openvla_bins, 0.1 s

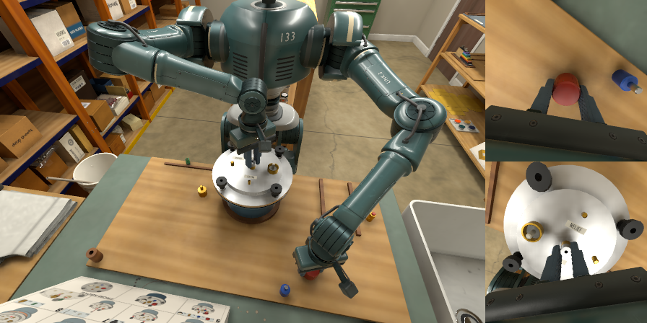R 29 0 643, 3 68 73, -87 38 -32, 17. L 182 288 603, 2 67 74, -98 14 -10, 40. Base. Camera 676, -1 -68 -74

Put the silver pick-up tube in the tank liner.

128 128 128 128 128 128 64 128 128 128 128 128 128 82 128 128 128
